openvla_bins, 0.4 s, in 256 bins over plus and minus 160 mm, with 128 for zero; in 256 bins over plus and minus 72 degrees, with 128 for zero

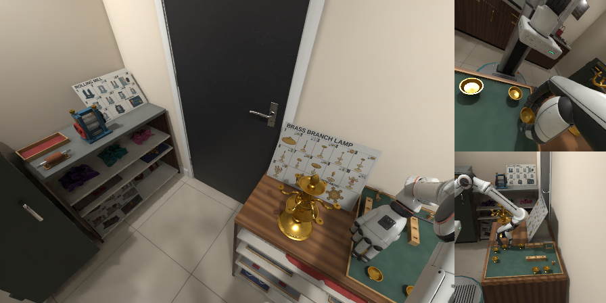R 521 372 741, 0 75 66, -87 32 -37, 36, tips 21 38 177, 34 95 179, 9 95 178, -14 57 92, -30 56 83. Base. Camera 1591, 0 -75 -67

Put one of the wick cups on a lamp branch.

128 125 125 128 128 128 39 128 128 128 128 127 127 128 127 128 128 128 124 128 129 125 128 128 128
